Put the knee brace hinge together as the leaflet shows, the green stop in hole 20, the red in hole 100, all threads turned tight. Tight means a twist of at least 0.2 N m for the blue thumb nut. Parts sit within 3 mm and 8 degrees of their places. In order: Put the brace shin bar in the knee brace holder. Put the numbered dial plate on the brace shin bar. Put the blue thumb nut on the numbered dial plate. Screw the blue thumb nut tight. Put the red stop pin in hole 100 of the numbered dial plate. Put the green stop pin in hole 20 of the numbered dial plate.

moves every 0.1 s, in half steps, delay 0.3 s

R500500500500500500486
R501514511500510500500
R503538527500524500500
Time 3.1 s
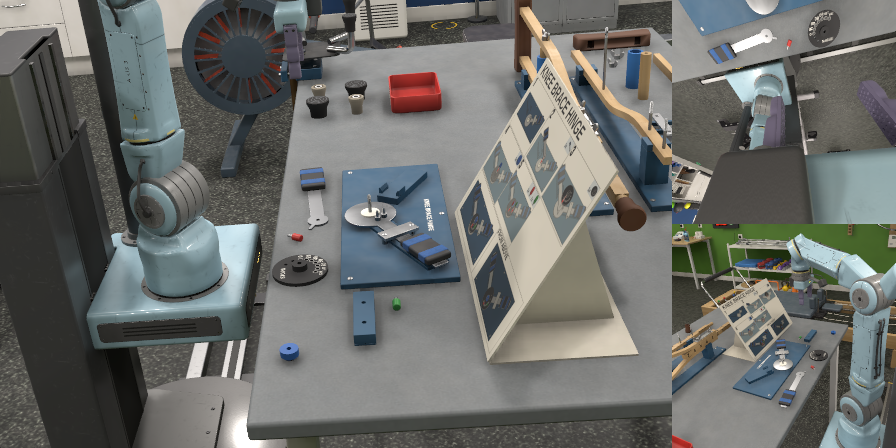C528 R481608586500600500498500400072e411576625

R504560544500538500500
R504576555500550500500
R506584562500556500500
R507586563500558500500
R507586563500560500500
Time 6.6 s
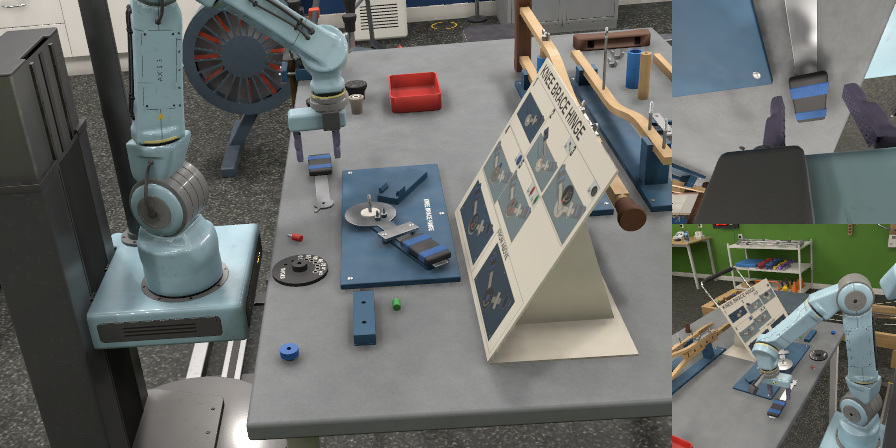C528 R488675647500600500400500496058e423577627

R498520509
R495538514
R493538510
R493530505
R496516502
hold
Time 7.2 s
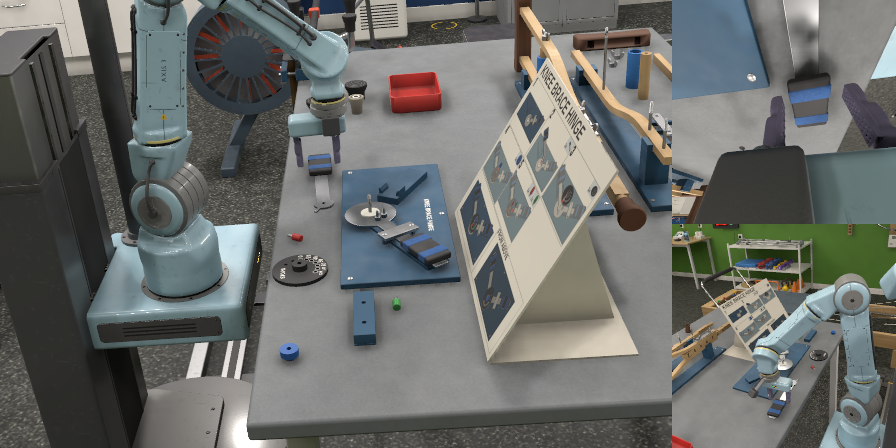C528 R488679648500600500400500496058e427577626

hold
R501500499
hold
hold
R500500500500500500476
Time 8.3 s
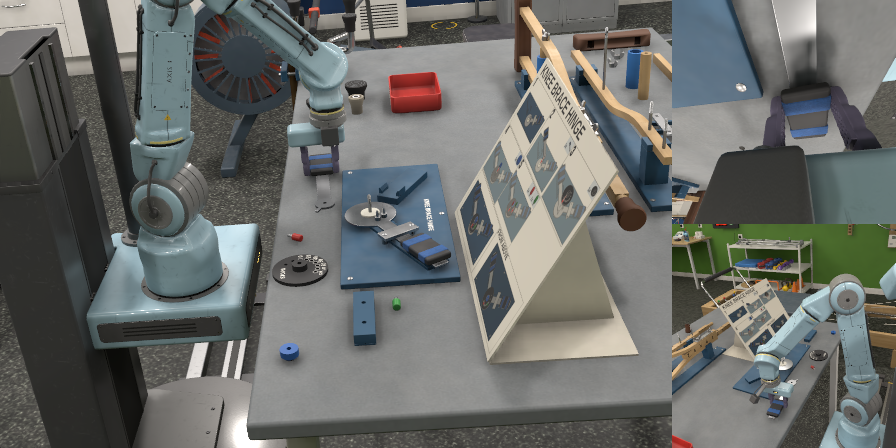C528 R487683649500600500400500496043e429578626

R500462500
R511438491500506500500
R531422477500514500500
R555434461500524500500
R578462444500534500500
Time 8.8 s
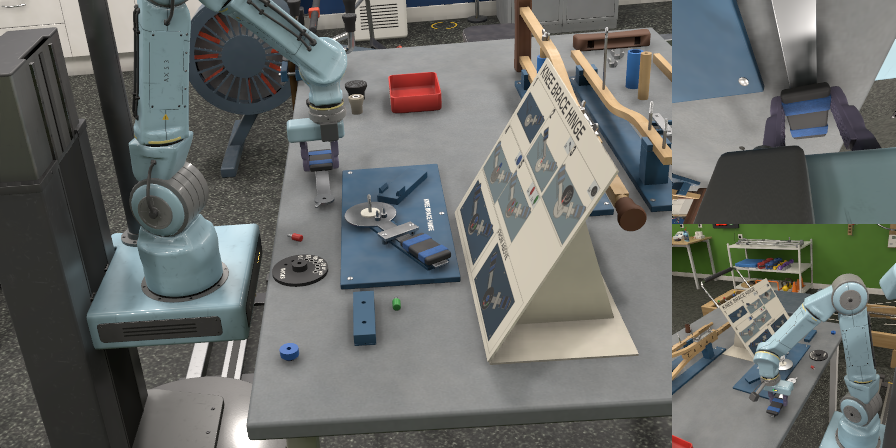C528 R487679649500600500400500496043e426577627

R592484435500540500500
R590494433500540500500e574516457
R582496439500538500500
R572498447500532500500
R562498456499526499500
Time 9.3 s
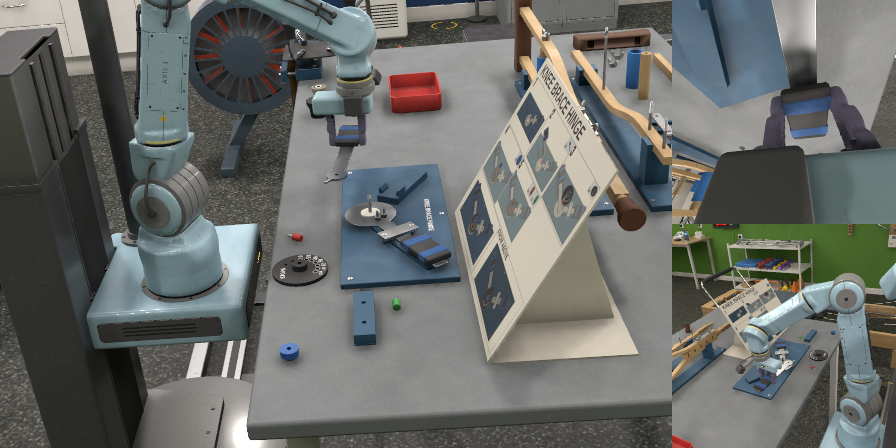C528 R503665636500600501402499521043e431578623

R549502464499522499500
R534506474500516500500
R522512485500510500500
R511512494
R504508498
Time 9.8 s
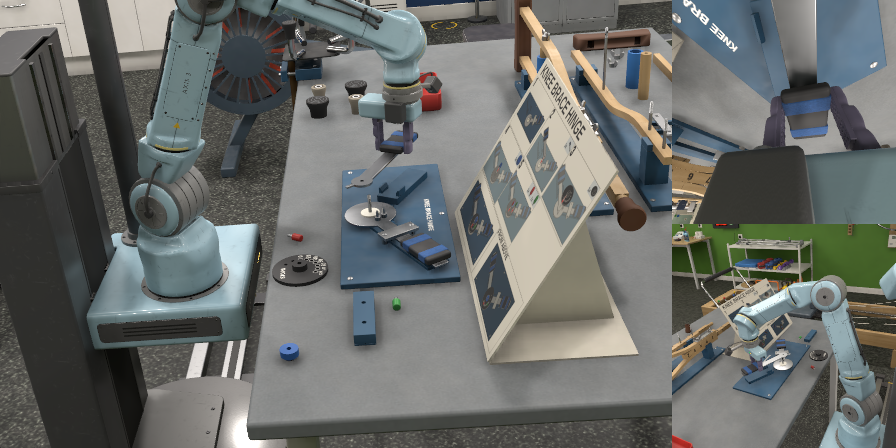C528 R522665622499600500412499548043e446583614

R500504500
hold
hold
R500500500
hold
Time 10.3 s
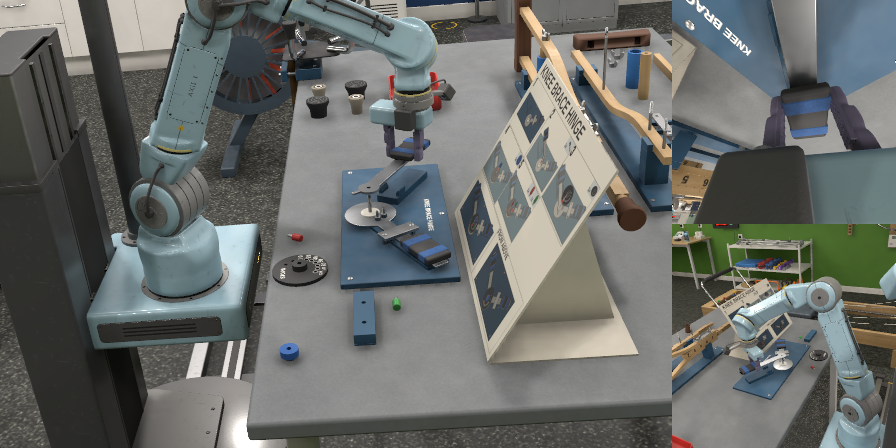C528 R525668620499600500415499552043e449584613

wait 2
R499502499
R498506496
R501510496
R501510499
R500510500
R497510500
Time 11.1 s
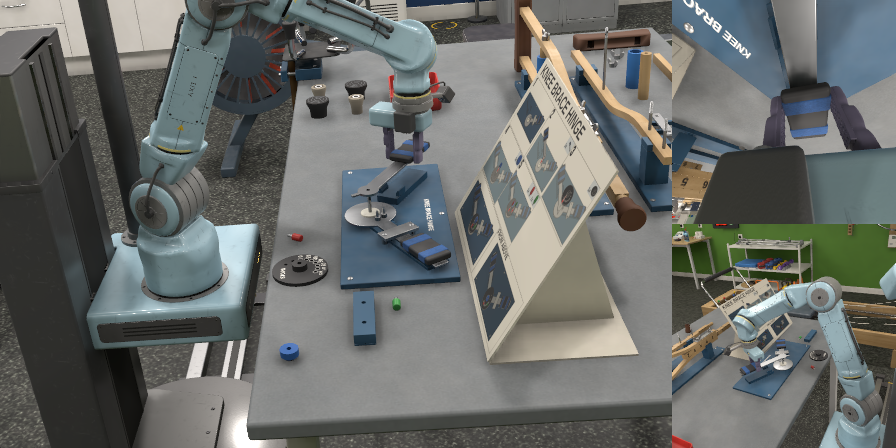C528 R525669619499600500415499552043e450584613

R500512500
R500512500
R500512500
R500510500
R500510500
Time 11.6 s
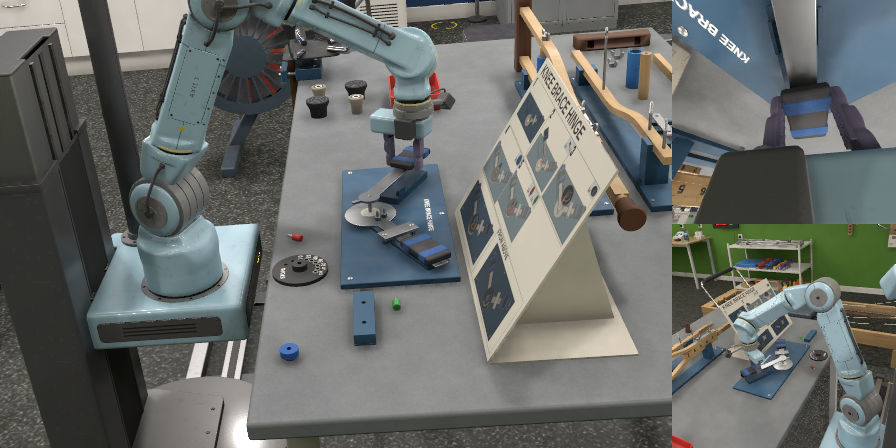C528 R525672619499600500415499552043e451585612

R500510500
R500510500
R500510500
R500510500
R500512500
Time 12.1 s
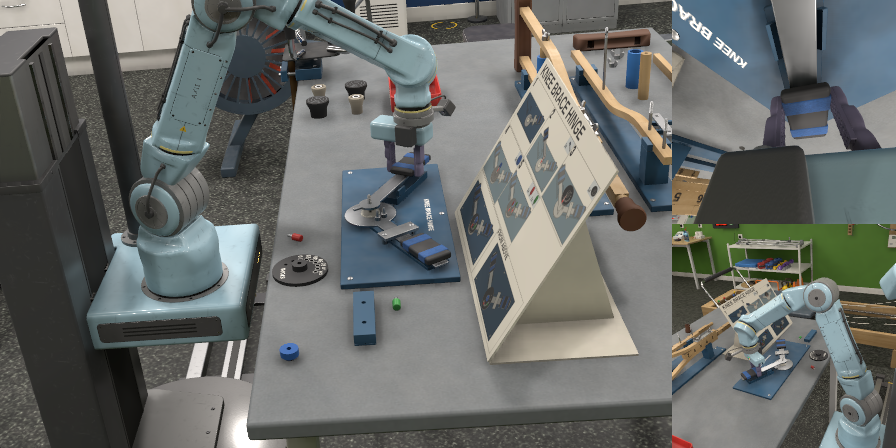C528 R525675619499600500415499552043e452586612

R500508500
hold
hold
R500500500500500500510
R500500500500500500509
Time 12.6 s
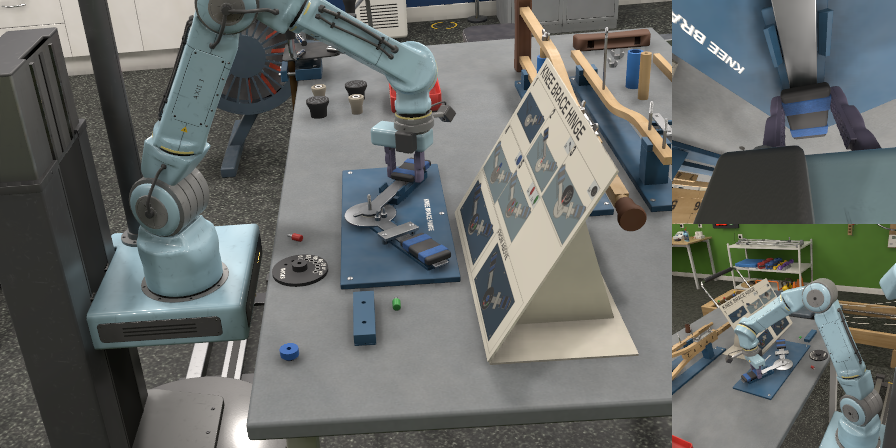C528 R525678619499600500415499552043e453586612

hold
hold
R500494500
R501470496
R495448487500498500500
R473442462500488500500
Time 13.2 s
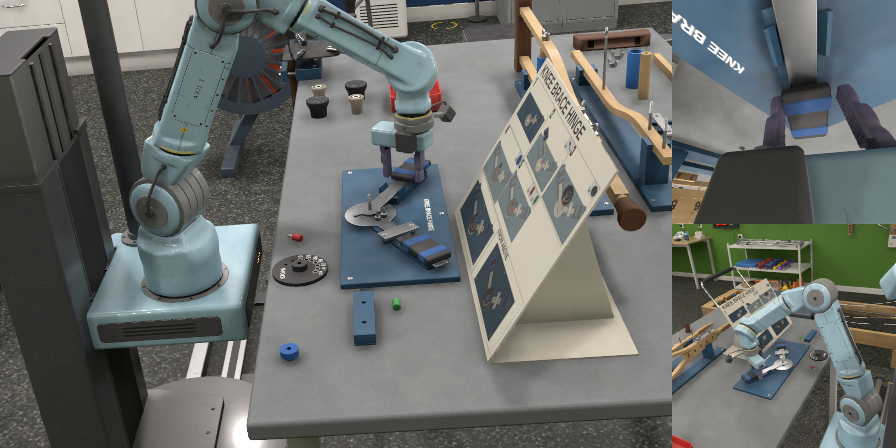C528 R525678619499600500415499552052e453586612

R450450436500478500500
R435472417500472500500
R429492409500468500500
R425500405500468500500
R425502407500468500500
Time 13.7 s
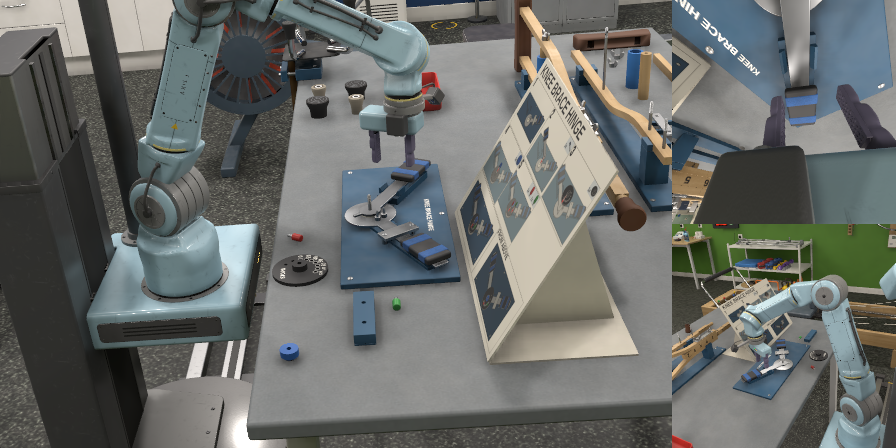C528 R519666611500600500410500544052e443582612

R426502406500468500500
R427500404499468501500
R429500409499468501500
R432502414499470501500
R438506422500474500500
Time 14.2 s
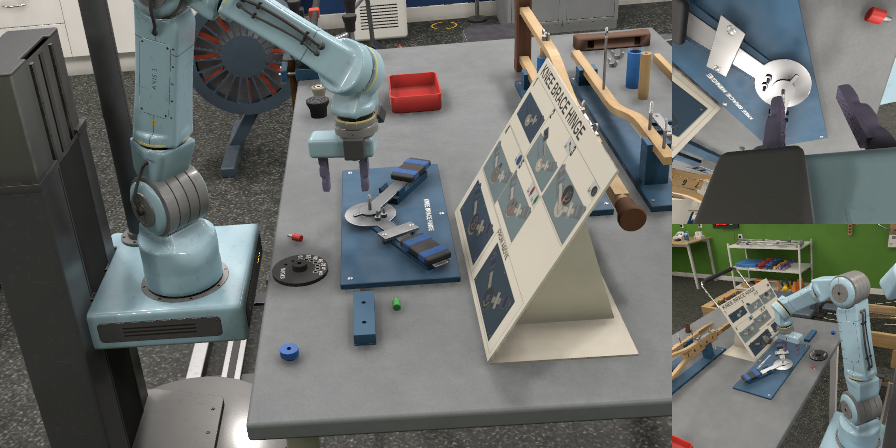C528 R498665585501600501401501515052e429579613

R449514435501478501500
R467528453499484501500
R480536471499490501500
R489532488e502504477
R497526497
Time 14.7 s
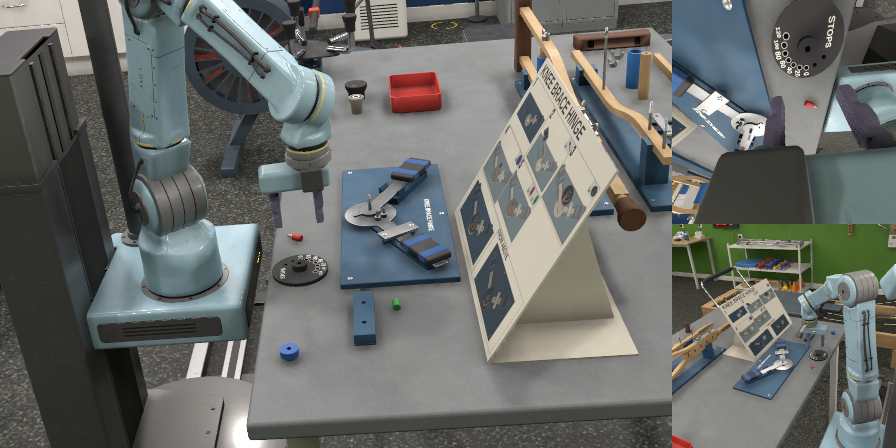C528 R480666563500600501401501489052e424578611

R500514500
R501506501
R500502500
hold
hold
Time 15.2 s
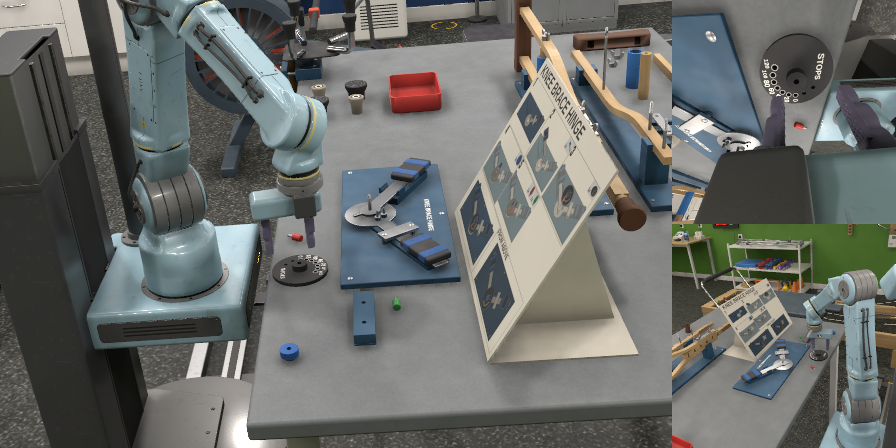C528 R478674560500600501401500485052e425579606

R500504500500500500488
R500520497
R500536494
R497536494
R497528497
R497516500
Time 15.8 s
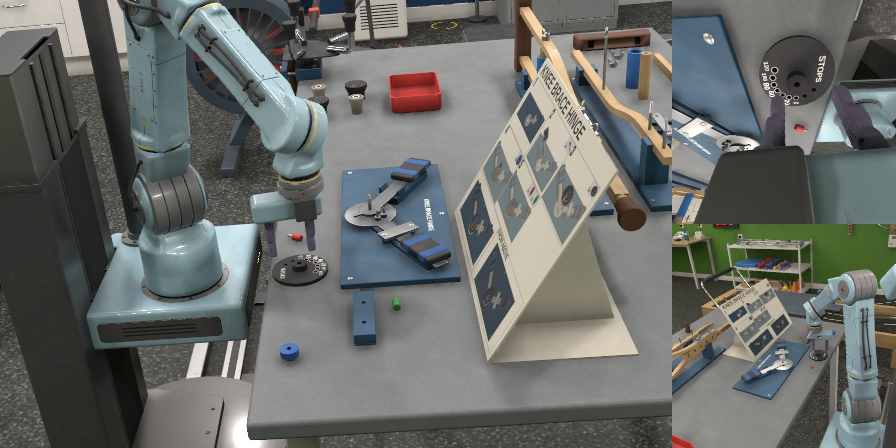C528 R478676559500600501401500485043e426580605

hold
hold
hold
R500500500500500500475
hold
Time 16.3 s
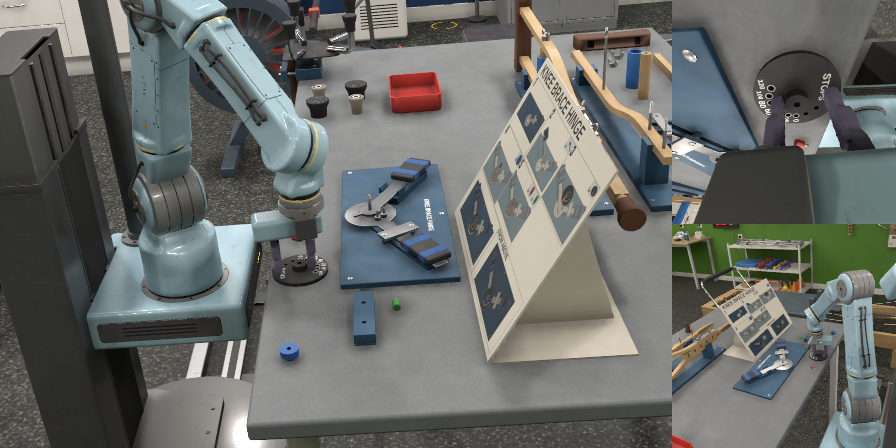C528 R477682559500600501401500485040e428581601

hold
hold
hold
hold
R500494500
R500470500500498500490
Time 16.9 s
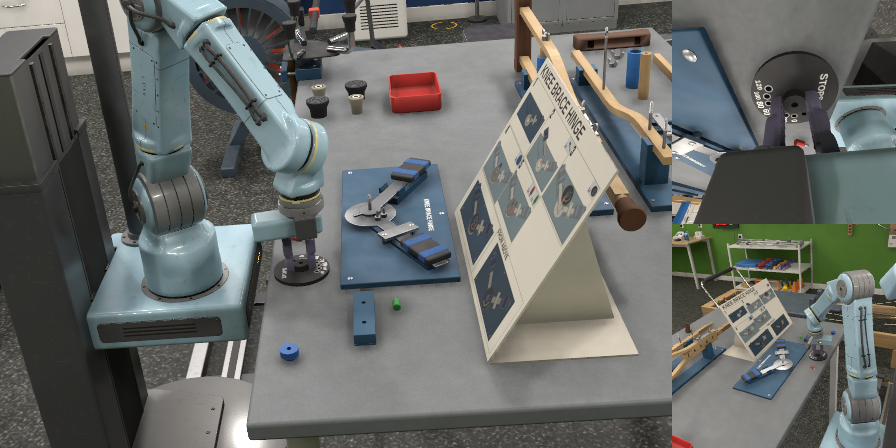C528 R477682559500600501401500485022e428581601

R501442501500494500500
R506426511500474500500
R512426519500452500500
R517452526500434500500
R520484529500424500500
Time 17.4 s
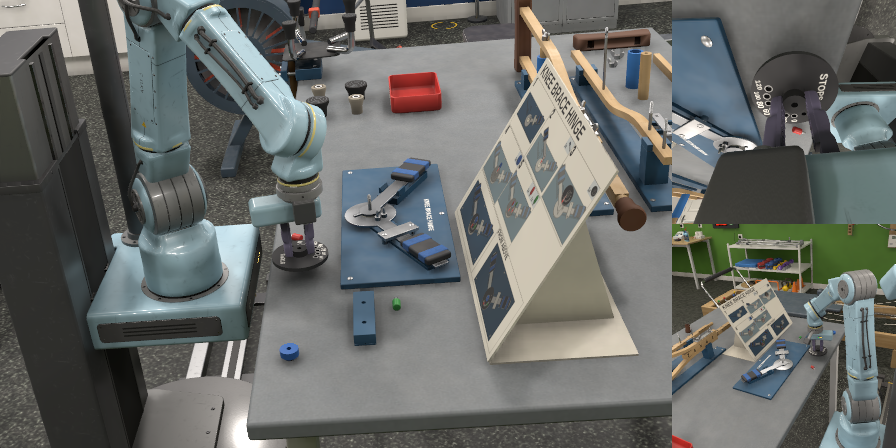C528 R477674559500600501402500480021e426579605

R521498530500420500500
R520498532500418500500
R520498532500418500500
R521500530500420500500
R521500530501420499500
